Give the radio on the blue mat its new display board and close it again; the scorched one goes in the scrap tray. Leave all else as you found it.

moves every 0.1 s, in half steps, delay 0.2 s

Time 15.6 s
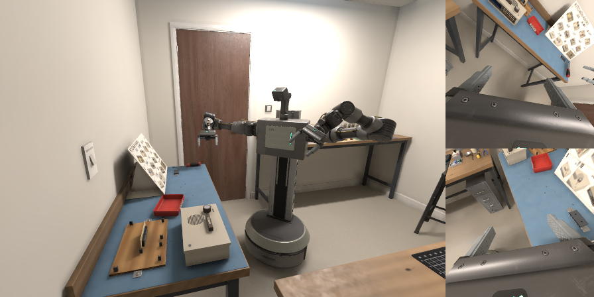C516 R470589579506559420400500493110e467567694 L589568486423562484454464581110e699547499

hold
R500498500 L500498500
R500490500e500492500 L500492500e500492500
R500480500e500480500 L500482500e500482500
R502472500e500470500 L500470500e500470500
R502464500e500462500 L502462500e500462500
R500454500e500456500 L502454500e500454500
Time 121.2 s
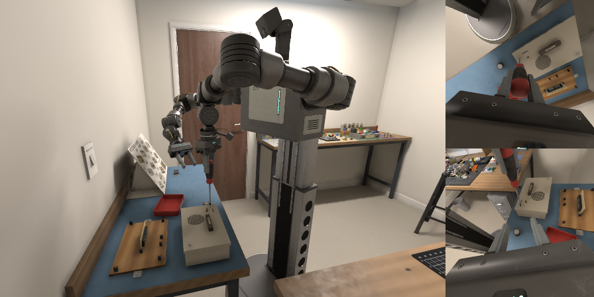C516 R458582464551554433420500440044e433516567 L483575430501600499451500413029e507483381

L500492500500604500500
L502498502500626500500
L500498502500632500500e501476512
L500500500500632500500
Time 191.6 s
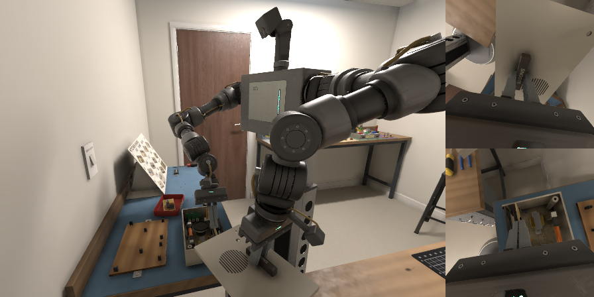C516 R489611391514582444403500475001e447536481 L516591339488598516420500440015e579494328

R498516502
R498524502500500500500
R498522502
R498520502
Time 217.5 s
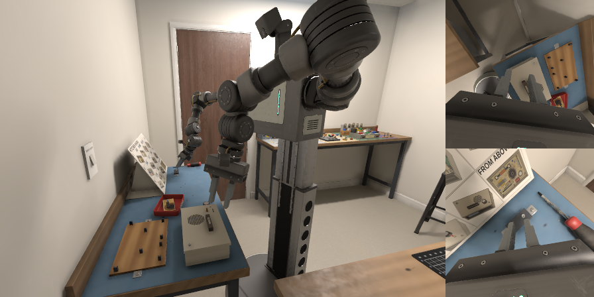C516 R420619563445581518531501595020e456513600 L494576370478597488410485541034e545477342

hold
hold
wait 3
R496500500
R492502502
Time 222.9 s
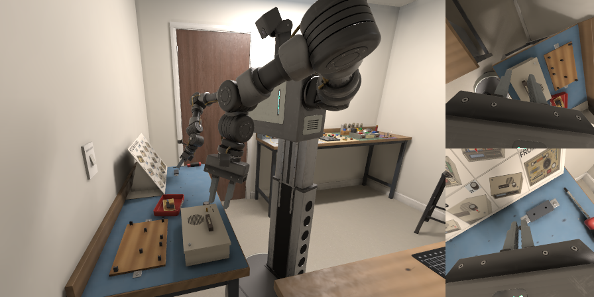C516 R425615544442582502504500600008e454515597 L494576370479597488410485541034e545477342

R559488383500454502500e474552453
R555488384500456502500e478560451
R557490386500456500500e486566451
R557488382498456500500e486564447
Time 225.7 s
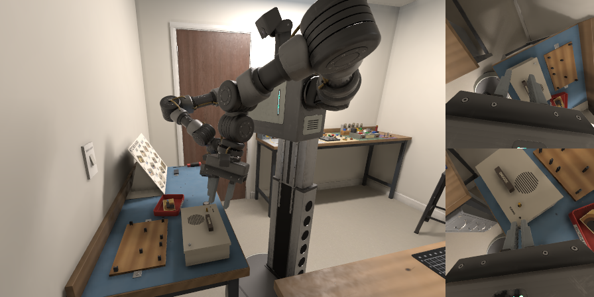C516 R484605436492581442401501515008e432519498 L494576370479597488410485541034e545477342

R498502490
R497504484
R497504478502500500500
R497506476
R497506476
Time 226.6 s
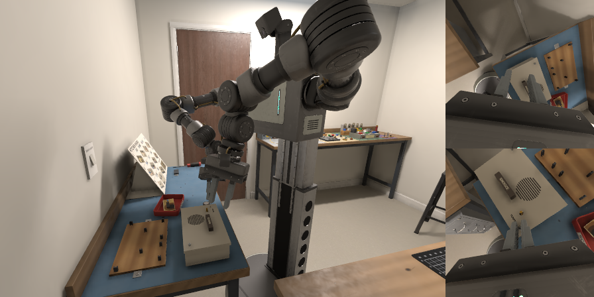C516 R483607429492582443401500515008e434520493 L494576370478597488410485541034e545477342

R500510500
R500510502
R500512502
R500514500
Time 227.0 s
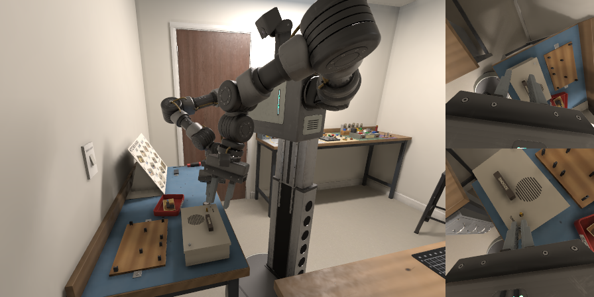C516 R483609428492582443401500515008e435521494 L494576370479597488410485541034e545477342

R500514500
R500514500
hold
R500504500
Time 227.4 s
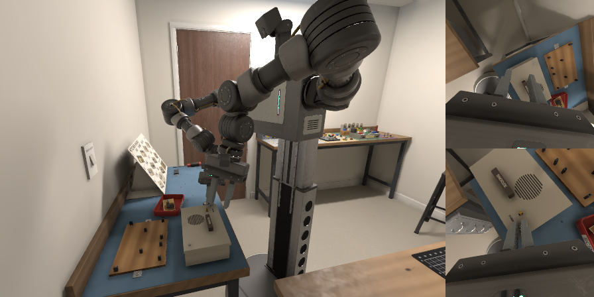C516 R483612428492582443401500515008e435524494 L494576370479597488410485541034e545477342

hold
hold
R500500500500500500512
hold
hold
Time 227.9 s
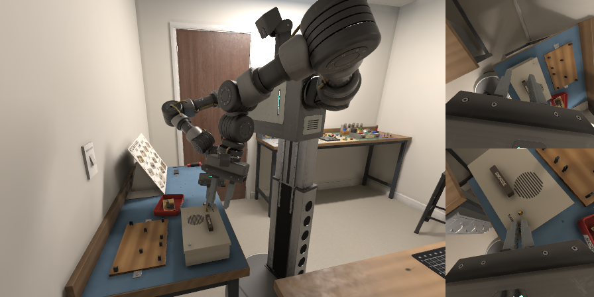C516 R483613428492582443401500515008e435525495 L494576370478597488410485541034e545477342

hold
hold
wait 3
R500486502500500500522
R498472506500504496500
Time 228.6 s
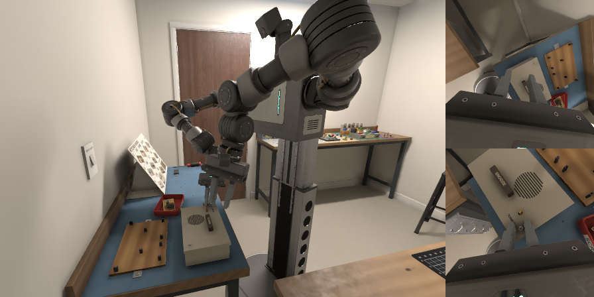C516 R483613428492582443401500515020e435525495 L494576370479597488410485541034e545477342

R488470536501522482500
R481480571504542466500
R471494601504560452500e467492605
R465502617506570446500e468496631
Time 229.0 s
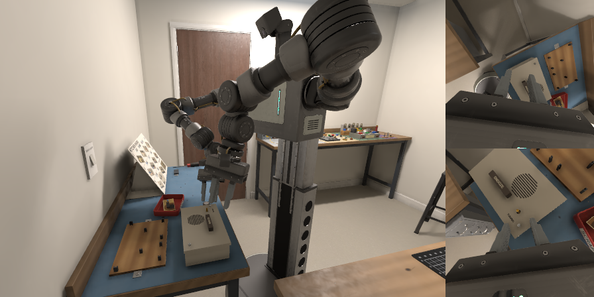C516 R481608435493583445405511528042e432522501 L494576370478597488410485541034e545477342

R462508622508576446500e476498639
R467510617508576448500e486494636
R471510605510568454500e497492622
R474508591510560462500e507502616
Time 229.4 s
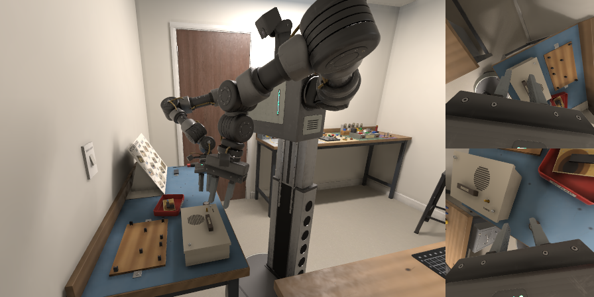C516 R474609458498587451439538570042e427521527 L493576371479597488410485541034e545478342

R477506577509552470500e512504599
R479506569507548474500e512496583
R474506581509556472500
R470508599513568469500
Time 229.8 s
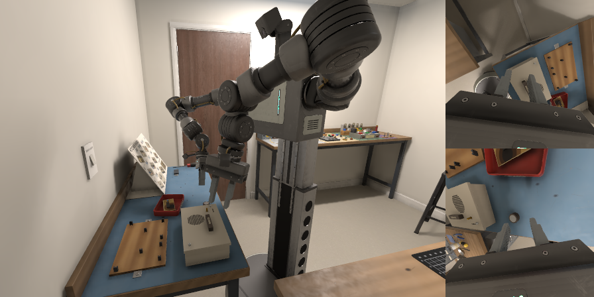C516 R469610472500590456475543587042e428521544 L494576370478597488410485541034e545477342

R465510613516578467500e535488618
R463510620516584467500e545484620
R462510626513590469500e553476616
R460508622513590473500
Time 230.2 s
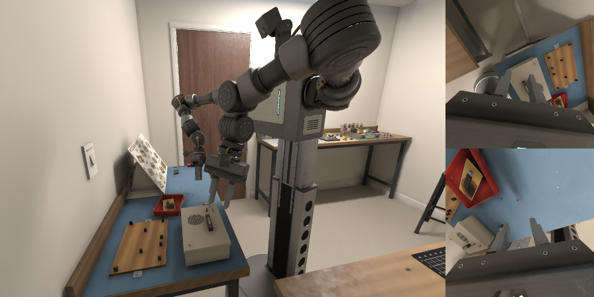C516 R462612495501594465534533588042e435517570 L494576370479597488410485541034e545478342

R460510622515592475500
R461510620515590477500
R463508620513592481500
R465508617511588484500
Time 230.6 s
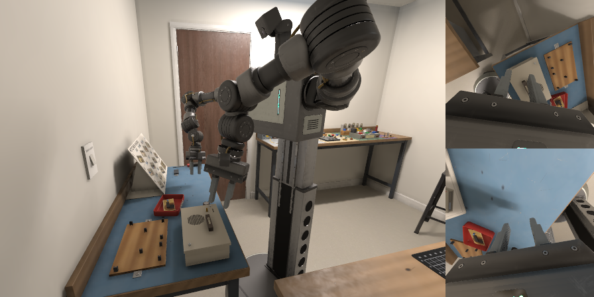C516 R455614516499596472579517558042e443513585 L494576370478597488410485541034e545477342

R467508605511580488500
R470508593508570490500
R475504575506558494500
R477504569504554496500
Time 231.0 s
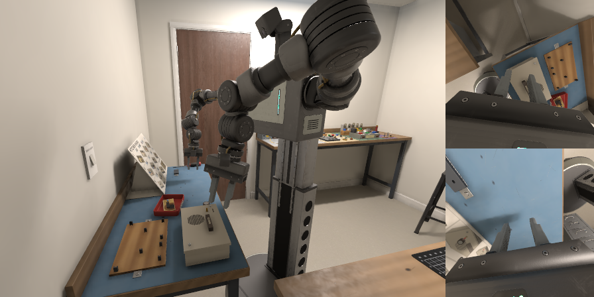C516 R448616540495598482600505500042e457508602 L494576371478597488410485541034e545477342

R472506581502564498500
R465508601502578498500
R463508614500588498500
R461506616500592500500
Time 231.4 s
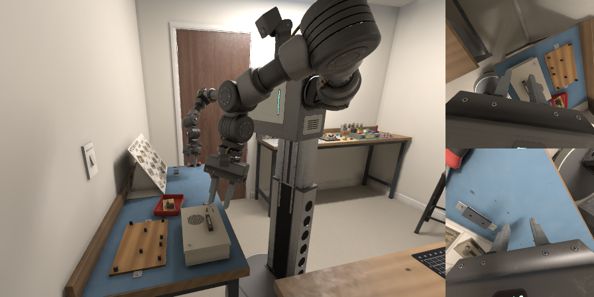C516 R443617554492599486593503464042e463506607 L493576370479597488410485541034e545477342

R463506610498586502500
R465506601496578504500
R472504581496564504500e531496515
R477502565496552504500
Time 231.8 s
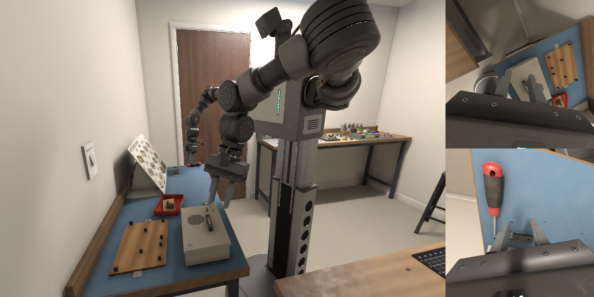C516 R435618576485599492556502417042e473503613 L494576371478597488410485541034e545477342

R486502543498534502500
R491502528500522502500
hold
R498500504
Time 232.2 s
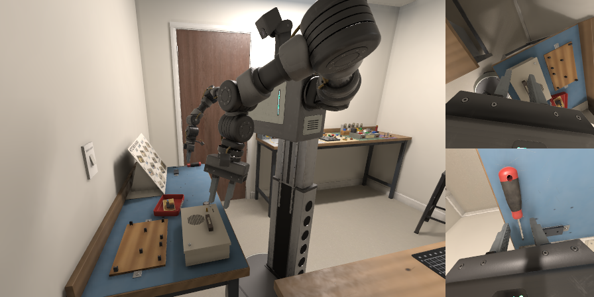C516 R431619589481598495526500403042e477503615 L494576371478597488410485541034e545478342

R500500500500500500500
hold
R502500500
hold
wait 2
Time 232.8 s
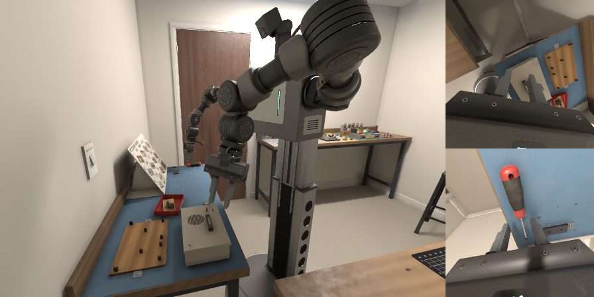C516 R431619589481598496524500403042e477503615 L494576370479597488410485541034e545478342

R500510498
R502520498
R502530498
R502534496500502500500
R502534496
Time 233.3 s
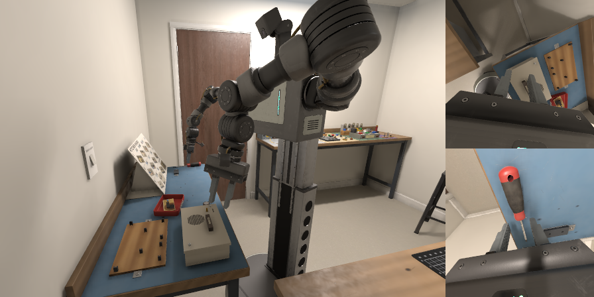C516 R431622589481598496524500403042e475504614 L494576370478597488410485541034e545478342

R502528498
R500522500
R500518498
R500512500
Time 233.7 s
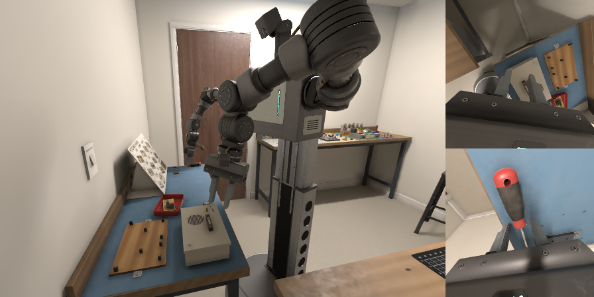C516 R432628588481598496523500403042e470506611 L494576370479597488410485541034e545478342

R502508500
hold
hold
hold
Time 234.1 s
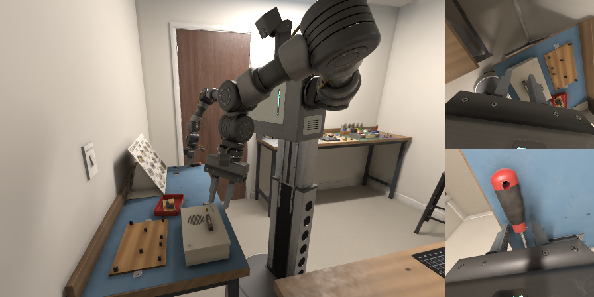C516 R431630588481598496523500403042e469506610 L494576370479597488410485541034e545478342

R500498500500500500460
R500500500500500500460
R500500500500500500460
R500500500500500500461
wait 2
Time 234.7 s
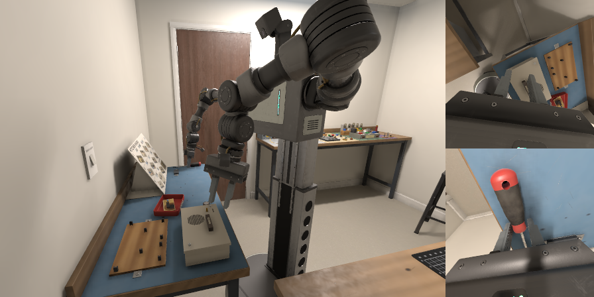C516 R431630588481598496523500403027e468506610 L494576370479597488410485541034e545478342

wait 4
R502484500 L495500514502502500518
R502470498500498500500e517484513 L489498532506506502500
R502454490500488498500e525480517 L479496561510512506500
R505446476504470496500e523480517 L470492585514516511500
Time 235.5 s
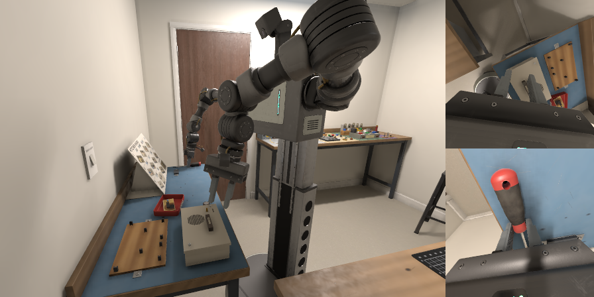C516 R431628588481598496524500403026e470505612 L493576372478597489410485541045e544478342

R508454450508436494500 L463492606518518511500
R513466427510406492500 L457490618519520513500e459508526
R514476413510388490500 L454490622519522513500e453512532
R514478411508386492500 L457492620519522513500e455518530
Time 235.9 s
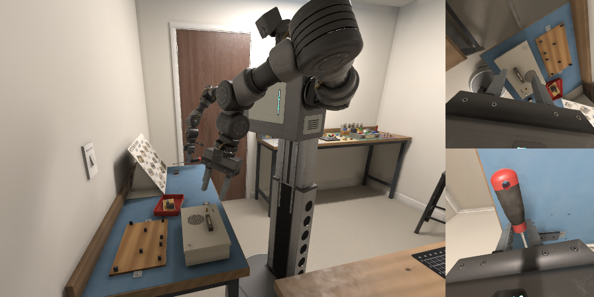C516 R433620584484598495543502410026e473502613 L488575386472596499415476548052e540479345

R516478415504390492500 L456490624521522513500e455524530
R515478425502400494500 L458490622521522513500e457526530
R513482437500418496500 L458488622521522513500e457530532
R510486448498432496500 L458486622521522515500e456532536
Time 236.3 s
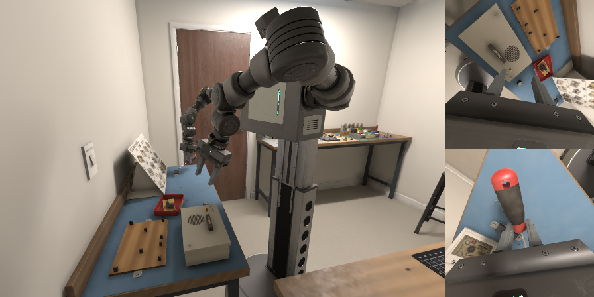C516 R436615565496600492596502472026e465505608 L478573413465592518427461556052e528483353

R510486448496432498500 L459488620519522515500
R511484440492422498500 L461488618519522513500
R513480427490406500500 L463488608519520513500
R516476415486392501500 L468490597518518511500
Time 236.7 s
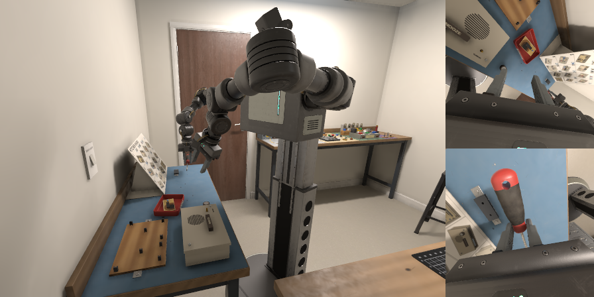C516 R438612555502599490599500516026e461506605 L471571435461586534439449560052e521488359

R518474409482386503500 L474492579514514509500e472526533
R516474407478384505500 L479494563512512507500e477514531
R516474407474384507500 L486496541508508506500e487512517
R518474407472384509500 L493498526504506504500
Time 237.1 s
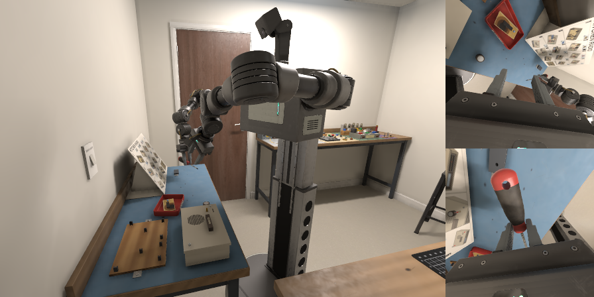C516 R441607537511598484557507582026e452509596 L463569456460578549451437560052e513495368

R518472407467386511500e460502452 L497496512
R516474411467390513500e462498452
R514476419467400515500e468500457
R513480429469414515500e474500463
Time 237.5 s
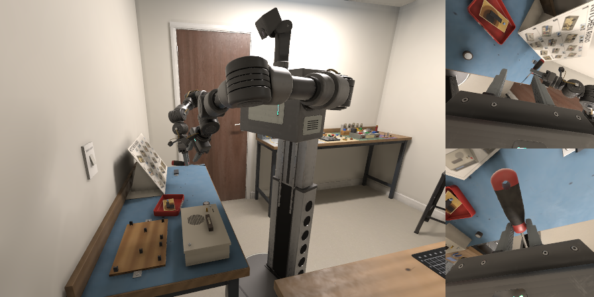C516 R444602519520595477483526595026e444510587 L461568461461575552455434560052e512496370

R511482440473430513500e479502469
R508486450475440513500e483502473
R509484444471436517500
R511480432465422520500
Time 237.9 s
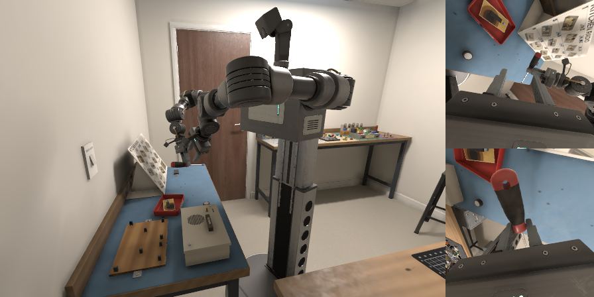C516 R447599506526593472433538564026e439510580 L462568461461575552455434560052e512496369

R514476419459410526500
R514474411453404532500
R514474413452406534500
R513476423457416532500e482500461
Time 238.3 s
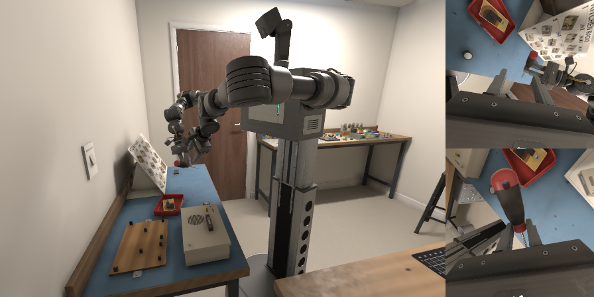C516 R449595492529589465407535510026e435511573 L462568461460575552455434560052e512496369

R511480434463430528500e484498463
R508484450469446523500e487500469
R506488466477462517500e491500478
R503494480486476509500
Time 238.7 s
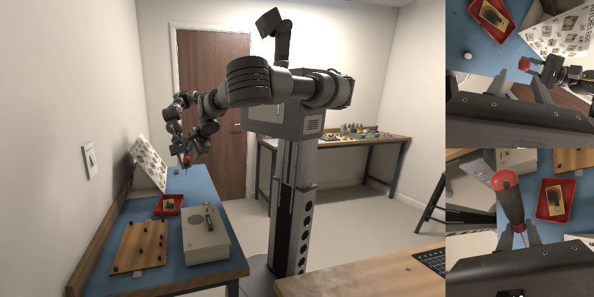C516 R451591479532585458411513457026e432511566 L462568461460575552455434560052e512496369

R502496490
hold
hold
R500500500
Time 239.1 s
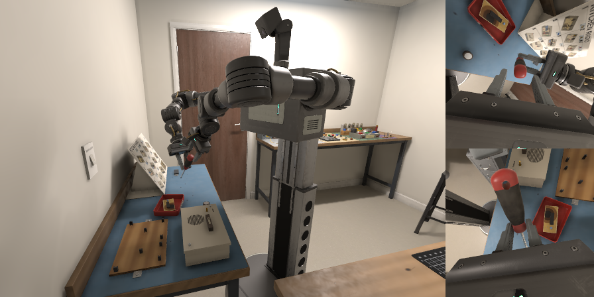C516 R452589473534582455420500440026e431511564 L462568461461575552455434560052e512496369

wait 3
L496510508
L491520514
L485532521
L481536525
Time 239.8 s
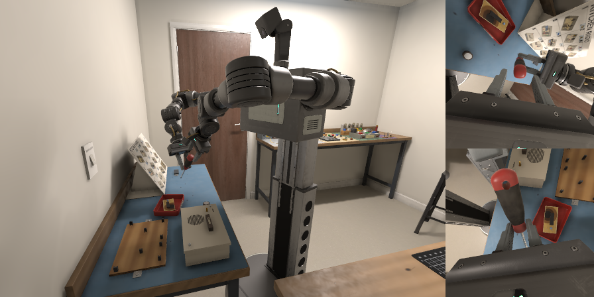C516 R452589473534582455420500440026e431511563 L461569461460575552455434560052e511496370

L481536527
L485530523
L489524518
L491520514
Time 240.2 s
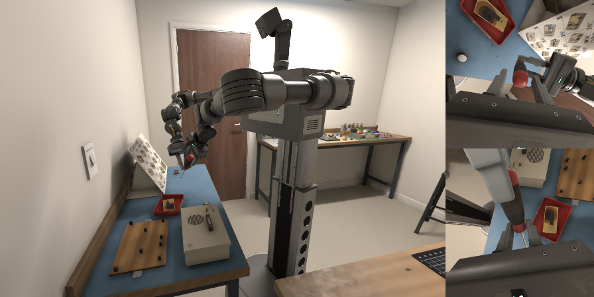C516 R452589473534582455420500440026e431511563 L458575466461576552455434560052e508502375

L494512508
L496508506
hold
hold
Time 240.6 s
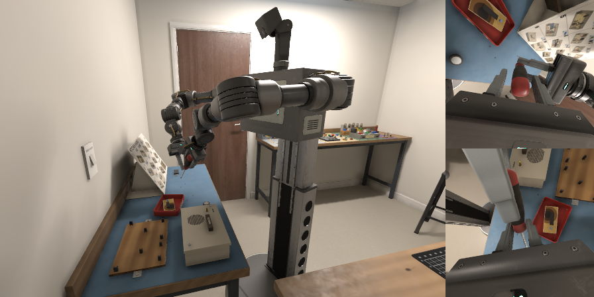C516 R452589473534582455420500440026e431511563 L456579469461576552455434560052e507506378

hold
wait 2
L500500500502500500460
L500500500502500500460
L500500500500500500460
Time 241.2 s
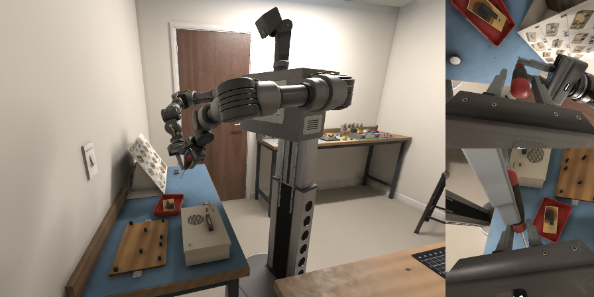C516 R452589473534582455420500440026e431511564 L456580469460575552455434560052e506506378

L500498498500500500460
hold
R500500500500498502500
hold
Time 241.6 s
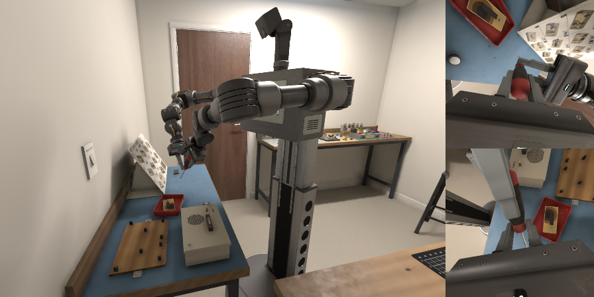C516 R452589473534582455420500440026e431511564 L456580469461575553455434560029e507507378

hold
R502500502
L502498500
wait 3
R500500500500500500518
hold
hold
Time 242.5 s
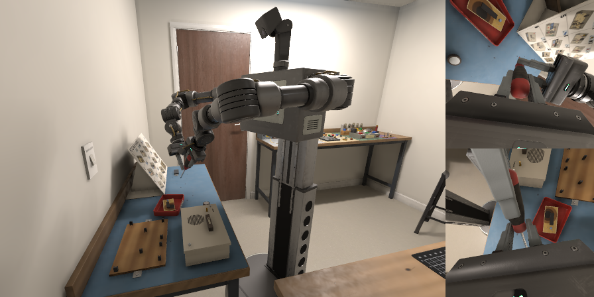C516 R452589473534582455420500440026e431511563 L456580469460575553455434560029e507507378

hold
hold
hold
hold
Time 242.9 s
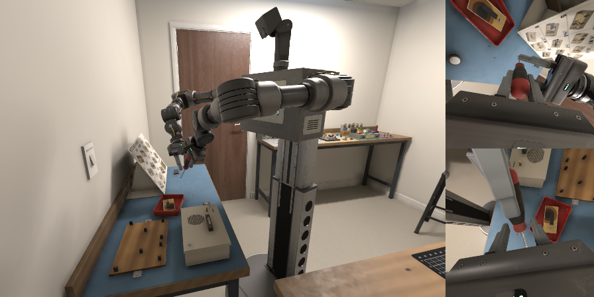C516 R452589473534582455420500440044e431511564 L456580469461575553455434560029e507507378

hold
R498490504 L503498488500492496500
R494482510 L503498470502478492500
R489474516 L507494440507456484500
R489470516 L512492412509434476500e524486455
R491470514 L517488391509418470500e524470457
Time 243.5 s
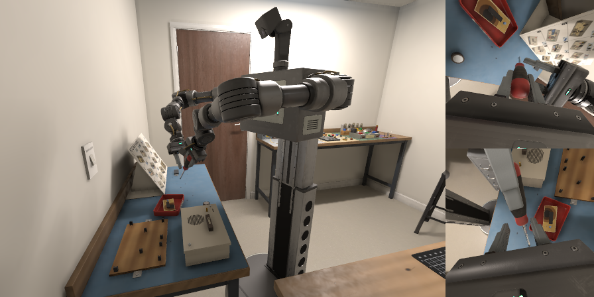C516 R451587475534582455420500440044e432510565 L456580465458576550446435554029e507506377

R493476512 L519488381512410466500e524462461
R494482510 L520488375512406464500e524458467
R494486508 L522490373512404464500e519456473
R496490506 L522488373512404464500e519454477
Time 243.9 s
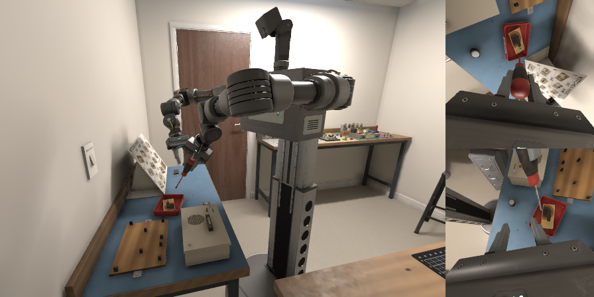C516 R449582478534582455420500440044e433507568 L459578444452582530416447510029e512502368

R496492504 L524488373512402464500e521456477
L526488373512402464500e523466475
L528488375512402464500e523470477
L529490379512404464500e523468479
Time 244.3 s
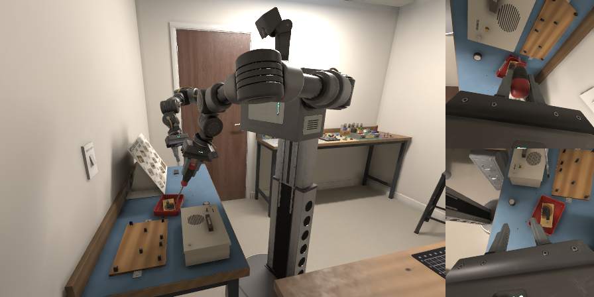C516 R448580479534582455420500440044e433506569 L464575420460591508419469450029e517494363

L529488383512408464500e525456481
L529488391512414466500e523450487
L524488405509424472500e518458491
L519490425507436476500e512466497
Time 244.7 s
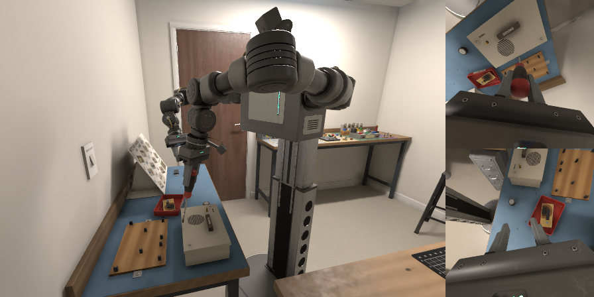C516 R448580479534582455420500440044e433506569 L469573396482598498461491408029e522487358

L515492443505450482500e508474500
L510494460505466488500
L507496474502480492500
L505498488500490496500
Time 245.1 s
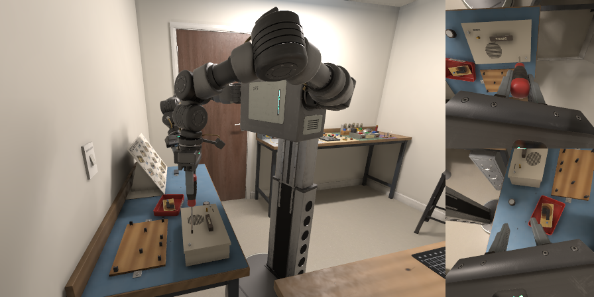C516 R448580478534582455420500440044e433506569 L473572382498600499500499400029e525480357

hold
hold
hold
hold
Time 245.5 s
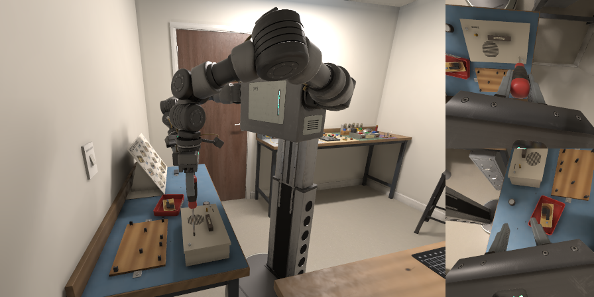C516 R448580479534582455420500440044e433506569 L474571380501600499507499400029e525480357

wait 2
L498500496
L496500494502498500500
L494500490502494500500
L493502486500494502500
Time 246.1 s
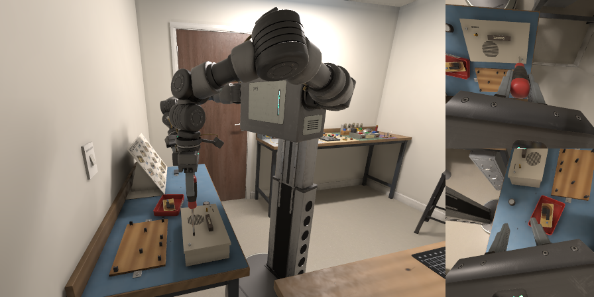C516 R448580479534582455420500440044e433506569 L473571379500600499507499400029e525480356

L491502484500494502500
L491502486500494502500
L492502490502494500500
L496504492500494500500
